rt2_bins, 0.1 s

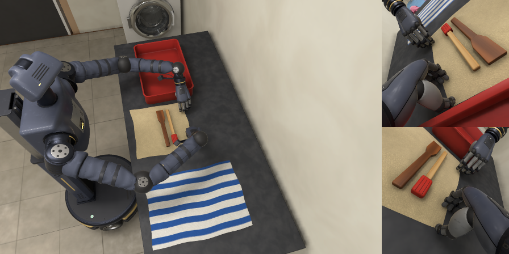R 618 -112 875, 0 0 -100, -1 100 0, 41, tips 15 19 125, 21 75 126, 4 75 125, -12 75 122, -28 77 109. L 616 127 875, 0 0 -100, -1 100 0, 40, tips 15 -19 125, 21 -74 125, 4 -75 125, -13 -75 122, -28 -77 109. Base. Camera 449 -771 2082, 13 52 -84, 97 -23 1

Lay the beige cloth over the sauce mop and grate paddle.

0 128 129 128 128 128 128 170 128 129 128 128 126 128 128 127 128 128 126 128 128 126 128 128 127 128 128 128 128 174 128 127 128 128 130 128 128 129 128 128 130 128 128 129 128 128 128 128
